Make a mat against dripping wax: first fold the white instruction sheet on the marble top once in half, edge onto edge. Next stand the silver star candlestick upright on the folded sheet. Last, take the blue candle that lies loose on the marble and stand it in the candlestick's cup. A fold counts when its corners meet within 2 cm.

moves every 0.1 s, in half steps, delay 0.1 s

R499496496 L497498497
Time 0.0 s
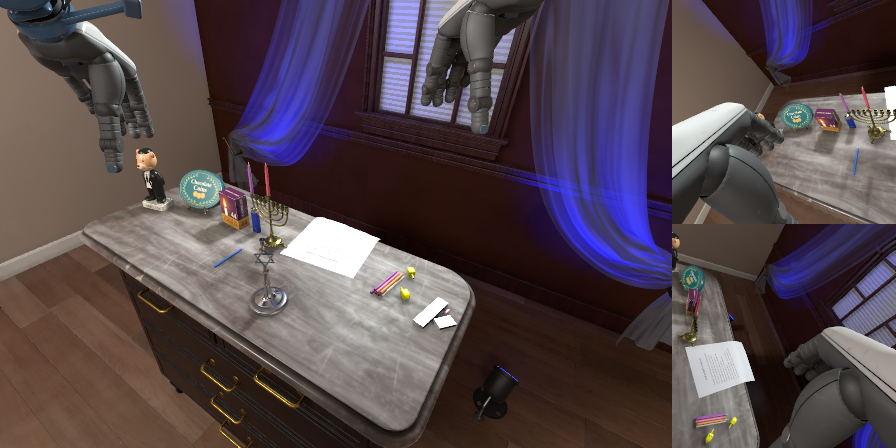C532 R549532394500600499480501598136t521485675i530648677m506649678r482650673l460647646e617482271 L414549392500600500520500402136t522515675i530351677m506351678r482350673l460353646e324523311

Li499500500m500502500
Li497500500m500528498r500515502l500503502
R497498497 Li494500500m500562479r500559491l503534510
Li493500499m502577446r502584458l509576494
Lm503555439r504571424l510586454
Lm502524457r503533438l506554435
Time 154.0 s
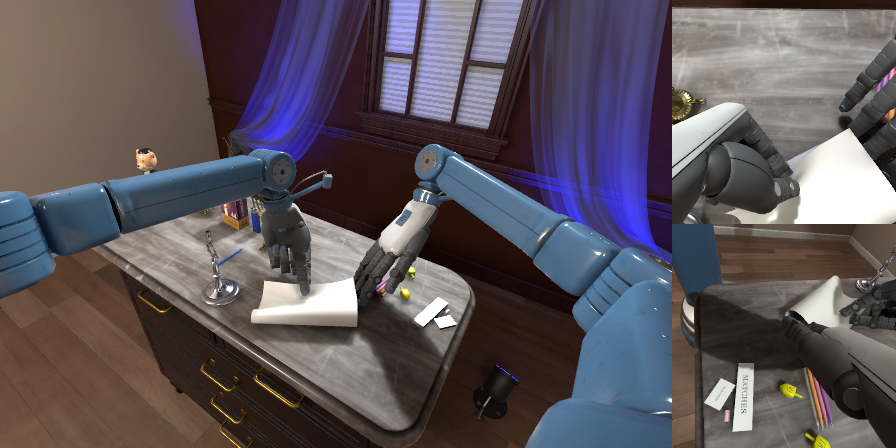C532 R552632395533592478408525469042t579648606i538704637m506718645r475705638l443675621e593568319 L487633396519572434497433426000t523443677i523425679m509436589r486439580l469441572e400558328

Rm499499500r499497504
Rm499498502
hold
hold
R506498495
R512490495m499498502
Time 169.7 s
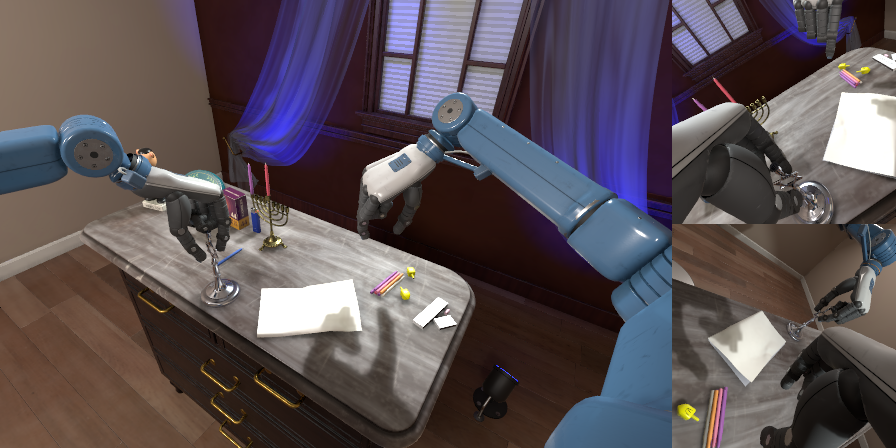C532 R530604411494598516405500468037t521526677i522607678m509562606r486557594l470555585e600561315 L438605394513598489437500422008t522456677i524414679m508439605r486443594l470444584e323549308

Lt500494500i500506500
Lt500494500i500506500
Lt500494500i500506500
Lt499494500i500506500
Lt500494500
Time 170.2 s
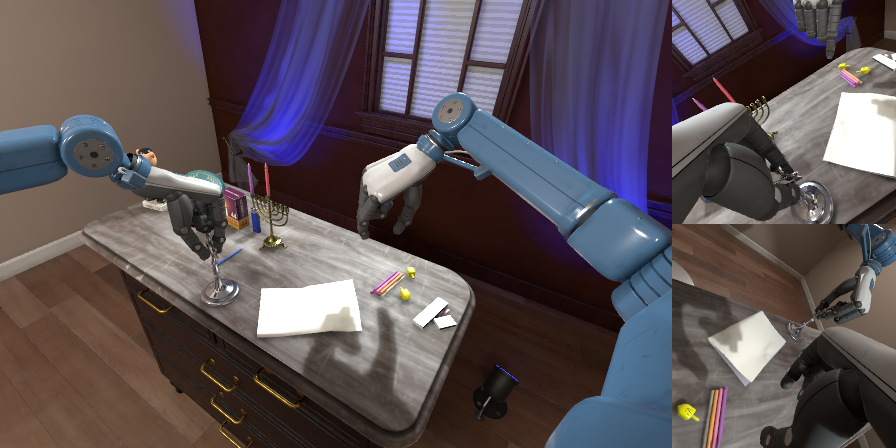C532 R530604411494598516405500468037t521526677i522607678m509562606r486557594l470555585e600561315 L438605394513598489437500422000t522447677i524423679m508439605r486443594l470444584e323549308

Lt500498499m501500500
Lt501496498i501507498m501500499r500500499l501500499
Lt501490496i502512495m501500496r500500496l501499496
Lt502484494i503518493m500500495
Lt501487495i502513494m500500495r500500496l501499496
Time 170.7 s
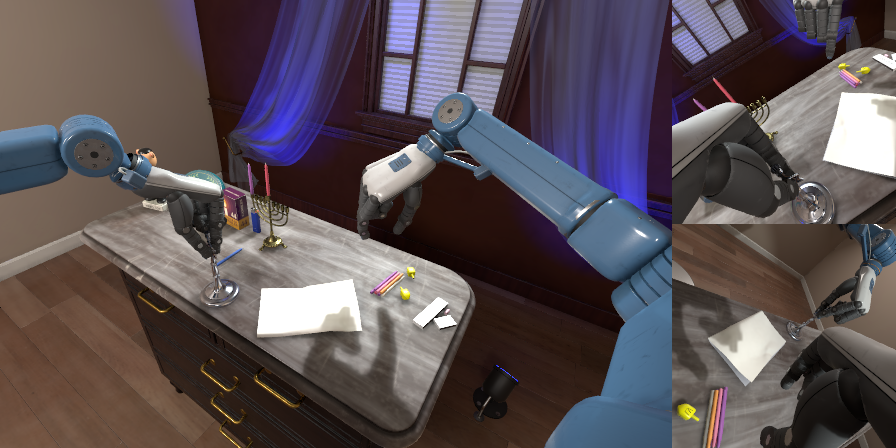C532 R530604411494598516405500468037t521526677i522607678m509562606r486557594l470555585e600561315 L438606394513598489437500422000t522442676i525429677m509438602r486443591l470444582e323549308

L499488499t501488496i501510496m500500495r500500496l501499497
L500480497i501511496m500500496r500500496l501499497
L500474497m500500496r499499496l500499497
L499472496t503488496i502512495m500500496r499499496l500500497
L497466497t503487495i502513494m500500496r500499496l500499497
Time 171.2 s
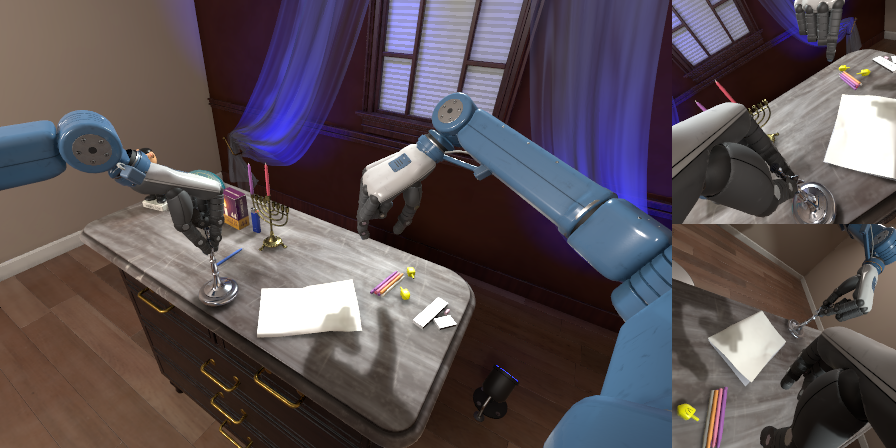C532 R530604411494598516405500468037t521526677i522607678m509562606r486557594l470555585e600561315 L439602394514598489437500422000t521441675i524430677m509438595r486443585l470442577e323547308

L497468497m500500496r500499496l500499497
L499478499i502512495m500499497l500499497
Lm500499497r499498498l500499498
hold
Lm500498499r499498499
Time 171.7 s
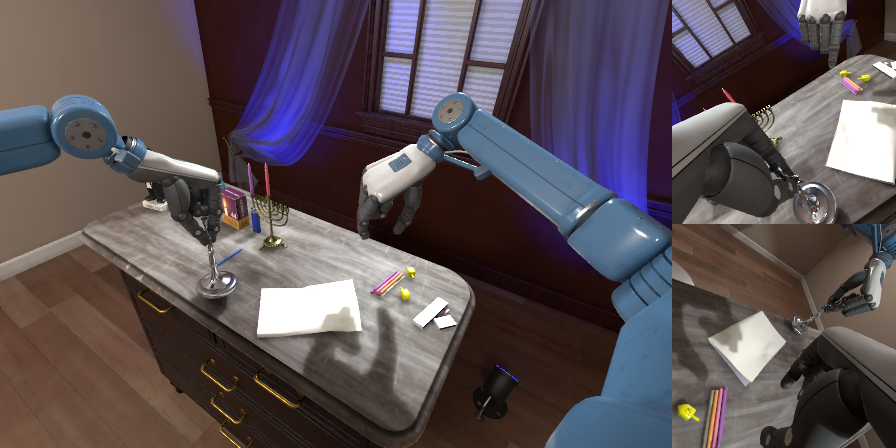C532 R530604411494598516405500468037t521526677i522607678m509562606r486557594l470555585e600561315 L439598394513598489437500422000t521440675i524430677m509437590r486441580l469441573e323546309

L500494497
L514484495e512488511
L529476493
L546472491
L559472490500498500500
